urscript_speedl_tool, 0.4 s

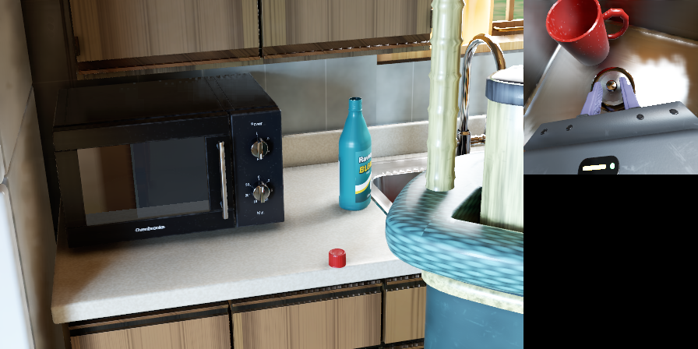R 456 882 1791, -48 74 47, 70 0 72, 32. Camera 913, -1 35 93, 100 4 0

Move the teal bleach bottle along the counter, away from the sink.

speedl(in_tool([0.171, -0.097, -0.160, 0.03, 0.19, -0.02]), a=5)
rq_move(182)
